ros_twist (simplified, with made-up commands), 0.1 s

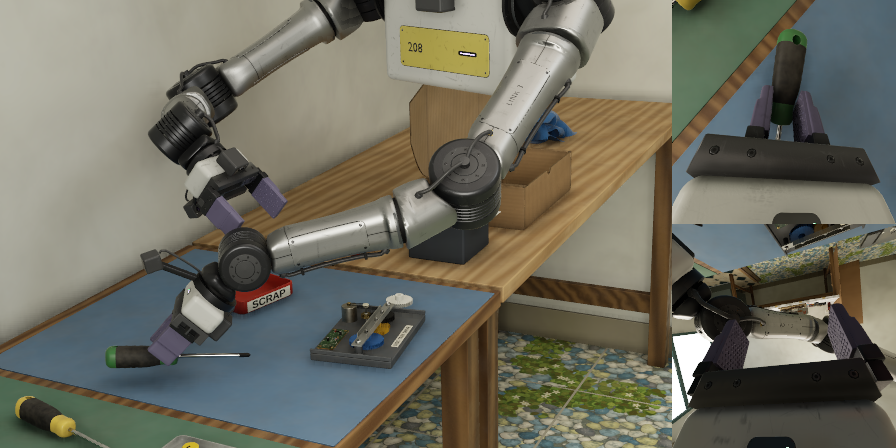R 533 37 205, -20 74 -64, -97 -26 0, 94. L 715 50 56, 56 -43 -71, -61 -79 0, 26. Base. Camera 1454 1329 707, -61 -73 -31, -76 65 -5

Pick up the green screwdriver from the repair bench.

right_twist: {linear: {x: 0.000, y: 0.000, z: 0.000}, angular: {x: 0.00, y: 0.00, z: 0.00}}
right_gripper: {position: 0.094}
left_twist: {linear: {x: 0.003, y: 0.003, z: 0.044}, angular: {x: 0.00, y: 0.00, z: 0.00}}
left_gripper: {position: 0.000}
cmd_vel: {linear: {x: 0.000, y: 0.000}, angular: {z: 0.00}}
